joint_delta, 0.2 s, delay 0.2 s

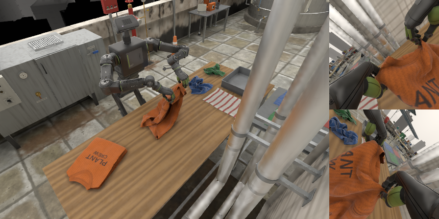R joints 85 37 -81 89 82 -52 -6, 585 -82 240, 18 0 -98, 55 83 10, 0, tips 16 45 121, 22 61 125, 5 60 125, -13 55 121, -28 57 109. L joints 78 39 -75 112 41 -81 65, 545 111 242, 17 0 -99, -98 9 -17, 2, tips 16 -44 121, 20 -62 125, 4 -61 124, -13 -56 122, -27 -58 109. Torso joints 458. Base. Camera 1318 -796 1113, -54 49 -68, 70 72 -4

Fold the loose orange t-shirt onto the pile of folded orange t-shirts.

R560537503567485470572499t503521490i499484494m500492497r500500500l500500500 L551494522524524458505498t503480490i500518493m500507497r500499500l500499500 T502 B500500500
